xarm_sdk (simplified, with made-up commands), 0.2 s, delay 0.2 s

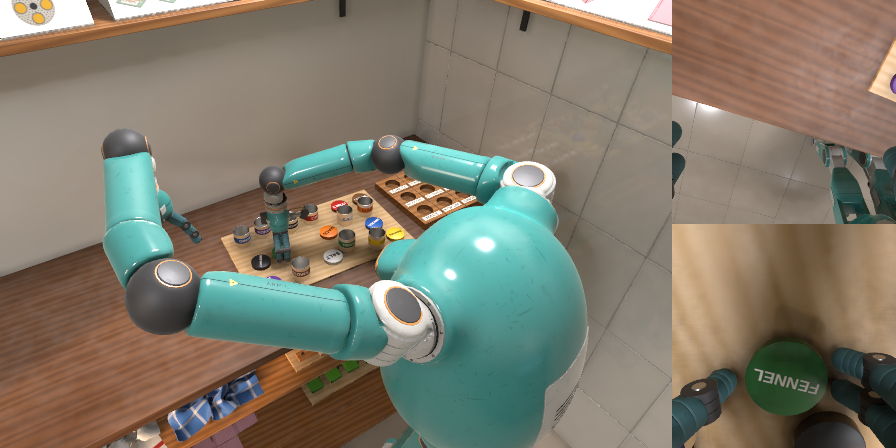R 555 9 26, -1 0 -100, -82 57 0, 62, tips 0 -40 145, 12 39 146, -12 39 147. L 460 368 312, 0 0 -100, 0 -100 0, 126, tips 0 75 145, 12 -74 147, -12 -74 147. Base. Camera -243 616 938, 53 -55 -64, -73 -69 -1
right.set_servo_cartesian([555.3, 9.1, 25.7, 179.8, -0.3, -125.1])
right.set_gripper_position(416)
right.move_thumb(0.0, -40.0, 145.4)
right.move_index(11.5, 38.8, 146.4)
right.move_middle(-11.5, 38.6, 146.6)
left.set_servo_cartesian([459.5, 368.0, 312.0, 180.0, 0.0, 0.1])
left.set_gripper_position(850)
left.move_thumb(0.0, 75.1, 145.4)
left.move_index(11.5, -74.1, 146.5)
left.move_middle(-11.5, -74.1, 146.5)
base.move(0.0, 0.0, 0.0)

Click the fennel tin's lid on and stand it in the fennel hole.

right.set_gripper_position(307)
right.move_thumb(0.0, -28.1, 145.4)
right.move_index(11.5, 26.8, 146.4)
right.move_middle(-11.5, 27.0, 146.4)
left.set_servo_cartesian([459.6, 368.0, 311.6, 179.9, 0.0, 0.1])
base.move(-0.1, -0.1, 0.0)
